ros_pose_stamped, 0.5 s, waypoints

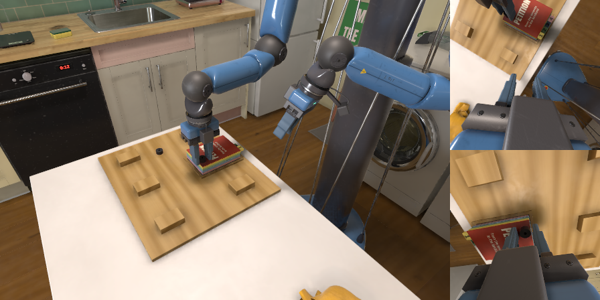R 471 -113 66, 0 0 -100, 100 -1 0, 32. L 300 30 174, 30 -26 -92, -92 -33 -21, 37. Base. Camera 789 473 612, -44 -65 -62, -82 57 -1
right_pose: {position: {x: 0.4710, y: -0.1132, z: 0.0658}, orientation: {x: 0.711, y: 0.703, z: 0.002, w: 0.000}}
right_gripper: {position: 0.0320}
left_pose: {position: {x: 0.3004, y: 0.0304, z: 0.1740}, orientation: {x: 0.790, y: -0.579, z: 0.199, w: 0.016}}
left_gripper: {position: 0.0366}
base: {forward: 0.0000, left: 0.0000, turn_left: 0.000}

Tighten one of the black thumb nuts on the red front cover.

right_pose: {position: {x: 0.4710, y: -0.1131, z: 0.0660}, orientation: {x: 0.216, y: 0.976, z: 0.001, w: -0.002}}
left_pose: {position: {x: 0.3004, y: 0.0305, z: 0.1740}, orientation: {x: 0.790, y: -0.579, z: 0.200, w: 0.016}}
base: {forward: 0.0001, left: -0.0001, turn_left: 0.000}
